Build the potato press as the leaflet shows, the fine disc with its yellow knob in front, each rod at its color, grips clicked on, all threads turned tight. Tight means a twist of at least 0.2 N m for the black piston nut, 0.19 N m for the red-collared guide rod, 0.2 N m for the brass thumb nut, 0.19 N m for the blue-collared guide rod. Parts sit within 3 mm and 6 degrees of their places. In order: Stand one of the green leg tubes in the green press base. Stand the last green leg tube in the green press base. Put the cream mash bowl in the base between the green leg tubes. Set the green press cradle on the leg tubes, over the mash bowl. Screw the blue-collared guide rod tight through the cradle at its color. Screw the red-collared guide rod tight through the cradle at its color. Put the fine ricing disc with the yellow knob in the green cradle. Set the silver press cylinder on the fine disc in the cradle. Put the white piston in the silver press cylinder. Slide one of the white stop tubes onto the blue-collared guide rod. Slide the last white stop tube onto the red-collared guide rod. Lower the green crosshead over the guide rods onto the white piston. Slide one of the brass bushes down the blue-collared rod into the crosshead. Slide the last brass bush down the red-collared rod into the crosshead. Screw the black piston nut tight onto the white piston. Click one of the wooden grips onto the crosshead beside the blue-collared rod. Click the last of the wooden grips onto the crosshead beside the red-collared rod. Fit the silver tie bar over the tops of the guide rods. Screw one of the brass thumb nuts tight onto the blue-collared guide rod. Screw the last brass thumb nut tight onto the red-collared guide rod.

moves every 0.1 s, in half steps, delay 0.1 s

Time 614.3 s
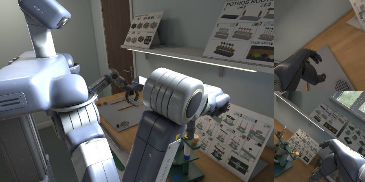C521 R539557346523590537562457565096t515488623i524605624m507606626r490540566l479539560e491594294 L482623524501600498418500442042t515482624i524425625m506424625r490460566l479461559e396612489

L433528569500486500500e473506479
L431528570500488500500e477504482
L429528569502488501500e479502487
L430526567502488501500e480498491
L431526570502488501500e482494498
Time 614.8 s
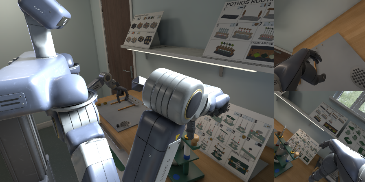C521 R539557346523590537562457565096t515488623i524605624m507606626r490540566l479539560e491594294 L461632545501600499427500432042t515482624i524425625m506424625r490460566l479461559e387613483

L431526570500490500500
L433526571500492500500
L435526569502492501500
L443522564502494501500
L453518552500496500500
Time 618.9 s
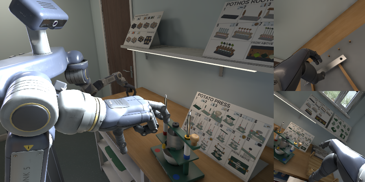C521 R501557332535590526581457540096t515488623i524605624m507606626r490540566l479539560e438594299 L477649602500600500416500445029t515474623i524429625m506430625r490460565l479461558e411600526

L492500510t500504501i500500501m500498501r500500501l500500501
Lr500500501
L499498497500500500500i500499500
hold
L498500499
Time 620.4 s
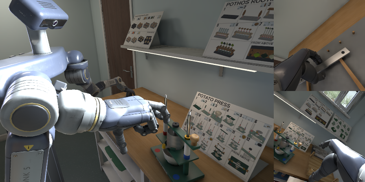C521 R501557332535590526581457540096t515488623i524605624m507606626r490540566l479539560e438594299 L476660604500600500417500445032t515476624i524429625m506430626r490460566l478461559e414601526

Li500512500
Lt500496499i500502499m500502499
Lt501493498i499501499m500502498r500500498l501500498
Lt501488496i499502498m500504497r500500497
Lt501489497i499504499l501500497
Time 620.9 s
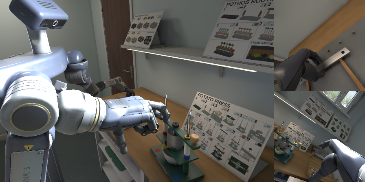C521 R501557332535590526581457540096t515488623i524605624m507606626r490540566l479539560e438594299 L476660604500600500417500445019t515469624i524435625m506436625r490460565l479461558e414601526

L498492499i499505499m500507498r500500497
L498484499i499506499r500500497l501500498
L498472499r500500497l500500498
L497464497r500500497l500500498
L497468497
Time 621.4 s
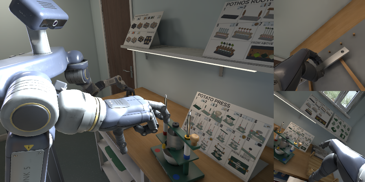C521 R501557332535590526581457540096t515488623i524605624m507606626r490540566l479539560e438594299 L476656604500600500417500445018t515469624i523436625m507436626r490460560l479461555e413600526

L498478499r500499497l500499498
hold
hold
L499498497t500490497r499499499l500499498
hold
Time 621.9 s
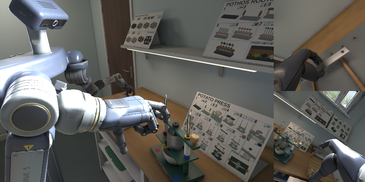C521 R501557332535590526581457540096t515488623i524605624m507606626r490540566l479539560e438594299 L476652604500600500417500445018t515469624i523436625m507437626r490459557l479460552e412600526

L499496497
L500490494i500504499r500498499l500499500
L503480484
L509468465
L518458445500502500500
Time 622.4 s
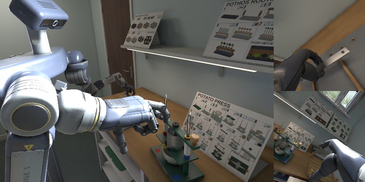C521 R501557332535590526581457540096t515488623i524605624m507606626r490540566l479539560e438594299 L477649600500600500417500445018t515469624i524436625m507437626r490457556l478458551e409601525

L526454427498504499500e477518482
L531452418e478518482
L533452412500502500500e487518481
L533450412500502500500e495516484
L533452412498504499500e502512488
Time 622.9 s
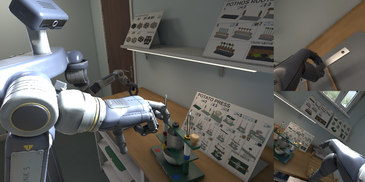C521 R501557332535590526581457540096t515488623i524605624m507606626r490540566l479539560e438594299 L486636578500600501415501447018t515469624i524436625m507437626r490457556l478458551e405607519

L533454412e506508494
L535452413e511504499
L535452413498502499500e516502503
L535452413e521498507
L535454413500504500500e526494511
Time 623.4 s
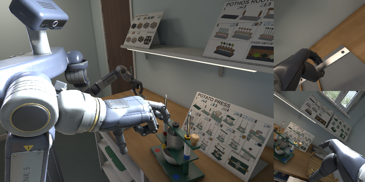C521 R501557332535590526581457540096t515488623i524605624m507606626r490540566l479539560e438594299 L496623554501600500415501448018t515469624i524436625m507437626r490457556l478458551e408608518

L534452414e533488515
L534452414e539484517
L534452414498502499500e546480519
L534452414498504499500e552478521
L534450414500504500500e560474522
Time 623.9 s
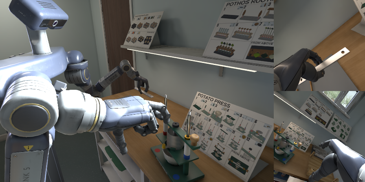C521 R501557332535590526581457540096t515488623i524605624m507606626r490540566l479539560e438594299 L506610530501600500413501450018t515469624i524436625m507437626r490457556l478458551e419604523

L534452414500504500500e568468518
L534452414500504500500e573466514
L532452414498504499500e579462509
L532452414498504499500e583460502
L532454414500504500500e587458493
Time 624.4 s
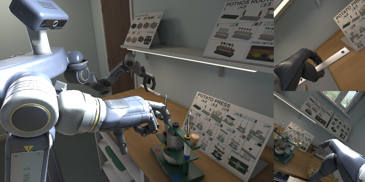C521 R501557332535590526581457540096t515488623i524605624m507606626r490540566l479539560e438594299 L516597506501600500411501453018t515469624i524436625m507437626r490457556l478458551e440594526

L533454412500504500500e582444495
L531454411500506500500e575420503
L531456411500506500500e568402505
L529456411498504499500e564396496
L529458411498504499500e559396486
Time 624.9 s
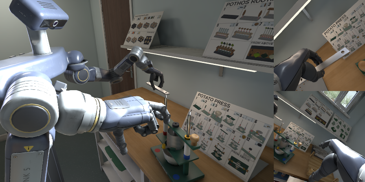C521 R501557332535590526581457540096t515488623i524605624m507606626r490540566l479539560e438594299 L525585481501600500410501457018t515469624i524436625m507437626r490457556l478458551e460572525

L527460410498506499500e555396474
Re502500501 L527462410500506500500e556412457
L526464408500506500500e559440442
L525468405498506499500e553440435
L523472404499506497500e548448430
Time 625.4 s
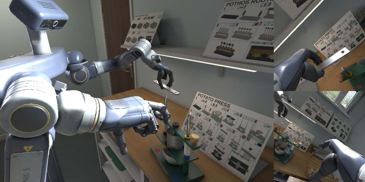C521 R501557332535590527581457540096t515488623i524605624m507606626r490540566l479539560e438594299 L534575454501600500407501462018t515469624i524436625m507437626r490457556l478458551e476549512

L519478403499506497500e546466425
L515486402500506500500e544478418
L513494403500504500500e538486418
L508502410499504497500
L504508430
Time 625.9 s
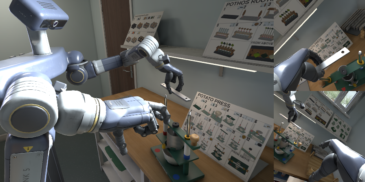C521 R501557331535590527581457540096t515488623i524605624m507606626r490540566l479539560e438594299 L539572427501600500406501467018t515469624i524436625m507437626r490457556l478458551e487543490

L499514451
L498518474
L497518491
L496512501500502500500
hold
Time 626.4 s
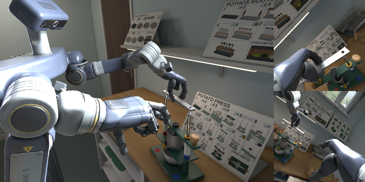C521 R501557332535590527581457540096t515488623i524605624m507606626r490540566l479539560e438594299 L539577419502600500405501468018t515469624i524436625m507437626r490457556l478458551e489545484

hold
hold
L497500503501498498500
L498504506
L498506506501498498500
L496504505
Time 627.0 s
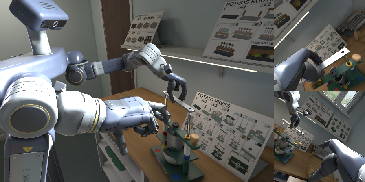C521 R501557331535590527581457540096t515488623i524605624m507606626r490540566l479539560e438594299 L539578420503600500406503467018t515469624i524436625m507437626r490457556l478458551e489546484

L496502505501498498500
L497502503
hold
hold
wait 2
L495498503497502501500
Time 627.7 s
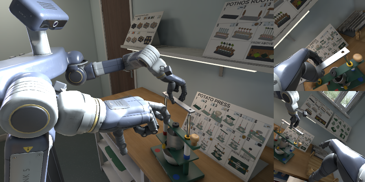C521 R501557331535590527581457540096t515488623i524605624m507606626r490540566l479539560e438594299 L539579420503600501406504466018t515469624i524436625m507437626r490457556l478458551e489546484

L495500503
L497502503500500500500
L497504503
L497504501
hold
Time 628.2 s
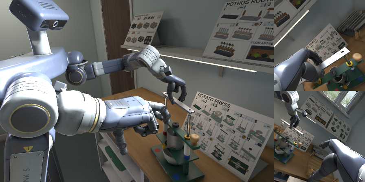C521 R501557331535590527581457540096t515488623i524605624m507606626r490540566l479539560e438594299 L539580420503600500406503466018t515469624i524436625m507437626r490457556l478458551e489547485

hold
hold
L497504503
L497512503e500498500
L497514503e500500500
L497512503
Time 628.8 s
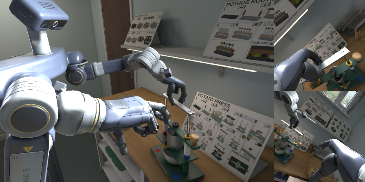C521 R501557331535590527581457540096t515488623i524605624m507606626r490540566l479539560e438594299 L539582420503600500406503466018t515469624i524436625m507437626r490457556l478458551e489547485

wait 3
Lt501492498i500503499m499505498
Lt500497500i500501500m500502500
Lt500501500i500499500m500499500
L497500503t500502500i500498500m500498500
Lt500503500i500497500m500497500
Lt500504500i500496500m500496500
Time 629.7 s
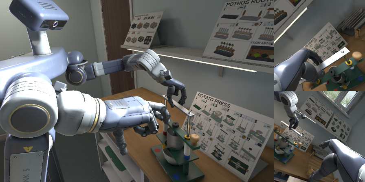C521 R501557331535590527581457540096t515488623i524605624m507606626r490540566l479539560e438594299 L539583420503600500406503466022t515472624i524434625m506434626r490457556l478458551e489548485

Lt500504500i500496500m500495500r500502503l501502502
Lm500497499r500503504l500501503
Lt500502500r500501505l501502505
Lr500501503
L497496501r500500502l500500502
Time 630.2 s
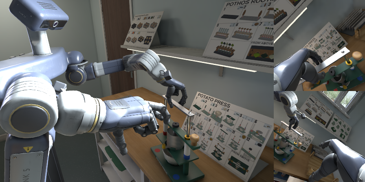C521 R501557331535590527581457540096t515488623i524605624m507606626r490540566l479539560e438594299 L539583420503600500406503466030t515476624i524430625m506430625r490459561l478460555e489548485

L496488505r500500502l500500502
L496476513500498500500r500500502
L491466535500492500500r500500502l500500502
L486462556500486500500r500500502l500500502
L481466582500482500500r500500502e476468555
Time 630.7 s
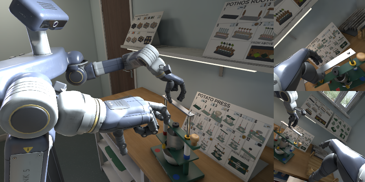C521 R501557331535590527581457540096t515488623i524605624m507606626r490540566l479539560e438594299 L538578425503600501407503462031t515476624i524430625m506430625r490460564l478460558e488546487

L478476598500480500500t500501500i500499500m500499500r500500502e464458572
L474486605500480500500e455456574
L472494604499480502500t500502500m500499500e451470572
L473500603499480502500e452492569
L471506602499480502500i500499500m500499500e451506566
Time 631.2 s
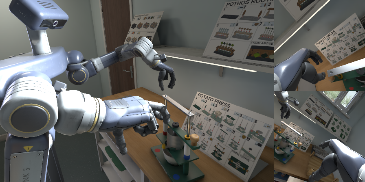C521 R501557332535590527581457540096t515488623i524605624m507606626r490540566l479539560e438594299 L531573455503600501417503444034t515478624i524429625m507429625r490460566l478460559e475537510

L469510601502482501500e447512565
L469514601502482501500t500501500i500499500m500499500e446524562
L467518601499482502500e443532559
L463520599499482502500t500501500i500499500m500499500e435526557
L462524597500484500500e429518550
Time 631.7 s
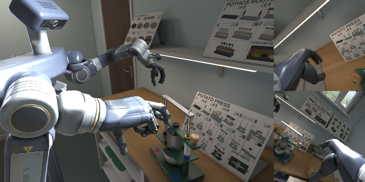C521 R501557332535590527581457540096t515488623i524605624m507606626r490540566l479539560e438594299 L522578483502600501428502430036t515479624i524428625m507428625r490460566l478460559e459543527

L461526594500484500500t500501500i500499500m500499500e419504547
L459528594502484501500e415492540
L457530593502486501500t500501500i500499500m500499500e414494533
L454534590500486500500e413508528
L452534588500486500500t500501500i500499500m500499500e417520523
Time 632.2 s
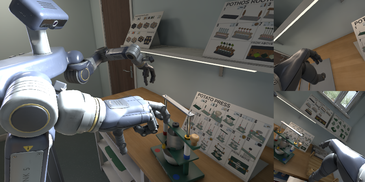C521 R501557332535590527581457540096t515488623i524605624m507606626r490540566l479539560e438594299 L511587509501600501439502421038t515479624i524427626m507426625r490460566l478460559e434544538

L452536588500486500500e421528516
L449540584499486502500t500502500i500499500m500499500e420528512
L448540582500486500500e420526505
L446540581500486500500m500499500e422526500
L443542578500486500500e422526495
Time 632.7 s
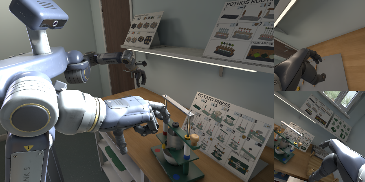C521 R501557332535590527581457540096t515488623i524605624m507606626r490540566l479539560e438594299 L498598532501600501450501413041t514481624i524425626m507425625r490460566l478460559e411551541

L442542576500488500500i500499500e423526492
L440544575500488500500e425528486
L438546572500488500500t501501500m500499500e432526482
L435546569502488501500e435526479
L439542564502488501500e446530478
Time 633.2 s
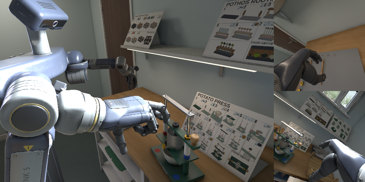C521 R501557332535590527581457540096t515488623i524605624m507606626r490540566l479539560e438594299 L481611553500600501461501408043t515482624i524425626m507424625r490460566l478460559e391559537

L462526538e470554482
Le494578485
L498498499e505586485
Le514586482
Le520584477
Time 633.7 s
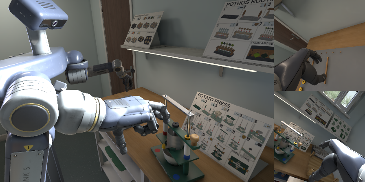C521 R501557332535590526581457540096t515488623i524605624m507606626r490540566l479539560e438594299 L477614558500600501463501407043t515482624i524425626m507424625r490460566l478460559e389579532

Le525582475
Le530578472
Le535572469
Le538566466
Le541560465
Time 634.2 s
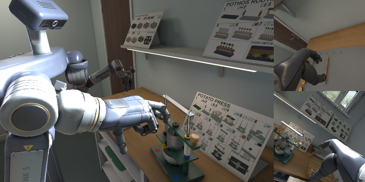C521 R501557332535590526581457540096t515488623i524605624m507606626r490540566l479539560e438594299 L476614558500600501463501407043t515482624i524425626m507424625r490460566l478460559e395596525

Le543556466
Le545550466
Le545544464
Le547538465
Le547534465
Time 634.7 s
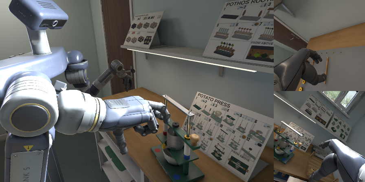C521 R501557332535590526581457540096t515488623i524605624m507606626r490540566l479539560e438594299 L476614558500600501463501407043t515482624i524425626m507424625r490460566l478460559e407611515

Le547530467
Le544524468
Le544520468
Le544518468
L497500501e542514469
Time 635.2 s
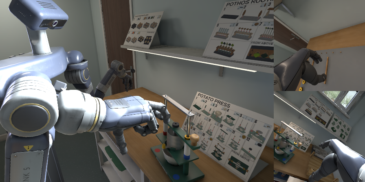C521 R501557332535590526581457540096t515488623i524605624m507606626r490540566l479539560e438594299 L476614558500600501463501407043t515482624i524425626m507424625r490460566l478460559e422619504

Le539510471
Le540508473
L486510512500496500500i500499500e530510472
L458528539500492500500e504512476
L435542559500490500500
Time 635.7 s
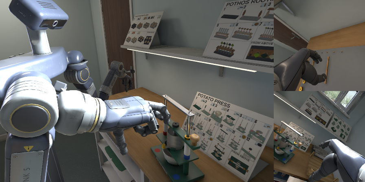C521 R501557332535590527581457540096t515488623i524605624m507606626r490540566l479539560e438594299 L473617562500600501466501406043t515482624i524424626m507424625r490460566l478460559e430622497

L426548564500490500500
L425548562501490498500
L424548559500488500500
L424548557502488501500
L424548553502490501500
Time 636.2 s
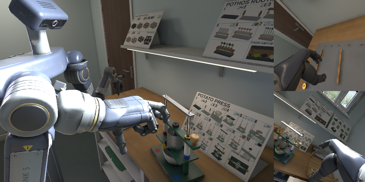C521 R501557332535590526581457540096t515488623i524605624m507606626r490540566l479539560e438594299 L454629577500600500475500403043t515482624i524424626m507424625r490460566l478460559e425624495

L422548552500490500500
L420546552500490500500
L418546551502490501500
L417546548502492501500
L421542543502492501500
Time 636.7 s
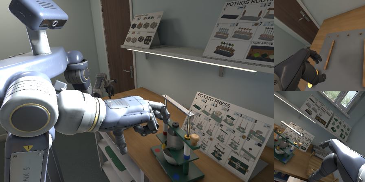C521 R501557332535590527581457540096t515488623i524605624m507606626r490540566l479539560e438594299 L430644593500600499484499401043t515482624i524424626m507424625r490460566l478460559e420623498

L429536538502494501500
L443530527500496500500
L461518517500496500500
L478510510
hold
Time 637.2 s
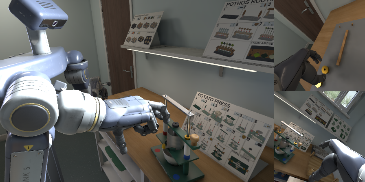C521 R501557332535590527581457540096t515488623i524605624m507606626r490540566l479539560e438594299 L417651600500600499488499401043t515482624i524424626m507424625r490460566l478460559e418621501

hold
L498498499
hold
L498504499
L499512497503500499500
L499524496
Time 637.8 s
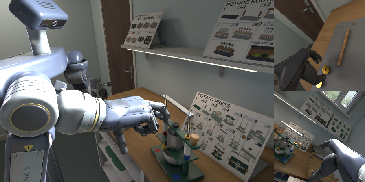C521 R501557332535590526581457540096t515488623i524605624m507606626r490540566l479539560e438594299 L417653600500600500489500401043t515482624i524424626m507424625r490460566l478460559e418622500

L497536495
L499538497
L498528499
L498516499
L498508499
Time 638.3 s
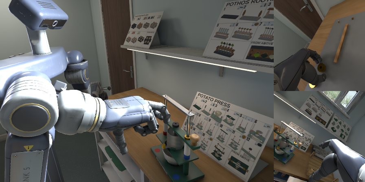C521 R501557332535590526581457540096t515488623i524605624m507606626r490540566l479539560e438594299 L417660600500600501489501401043t515482624i524424626m507424625r490460566l478460559e418623498

hold
hold
L498498499t500492500i499508500m500508500
Lt500488500i499513500m500512500
Lt500495500i500506500m500506500
Lt500495499i500503499m500502499r500500499l501500499
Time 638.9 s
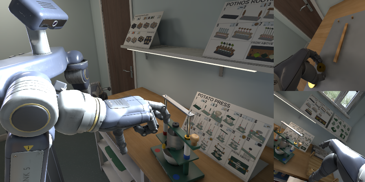C521 R501557332535590526581457540096t515488623i524605624m507606626r490540566l479539560e438594299 L417661600500600501489501401027t515474625i523433626m507433625r490460566l478460559e418623498

Lt500492498i500503499m499502499r500500497l501500498
Lt501489497i499505498m499504498l501500497
L498496499r500500497
L498490499t501491498i499506499m500505499r500500497l500500498
L498480499r500500497l500500498
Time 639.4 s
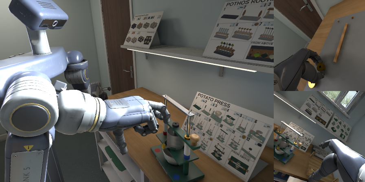C521 R501557332535590526581457540096t515488623i524605624m507606626r490540566l479539560e438594299 L417661600500600501489501401024t515472624i523432625m506433624r490460563l479460556e418623498

L498470499r500500497l500500498
L498466499r500500497l501499498
L498474499
L498484499r500499497l500499498
L497492501
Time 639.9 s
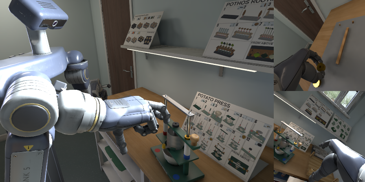C521 R501557332535590526581457540096t515488623i524605624m507606626r490540566l479539560e438594299 L417654600500600501489501401024t515472624i524433625m506434625r490460559l479460554e418622499

hold
L498500499r499499499l500499499
hold
hold
Lt500491498r500498499l500500499
L499498497
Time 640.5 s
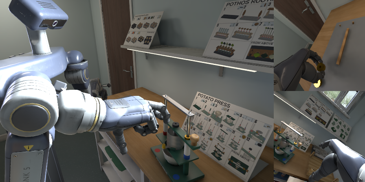C521 R501557332535590526581457540096t515488623i524605624m507606626r490540566l479539560e438594299 L417653600500600501489501401024t515472624i524433625m506434625r490458556l478458551e418622500

hold
L499500497
hold
L498498499
hold
L504490495
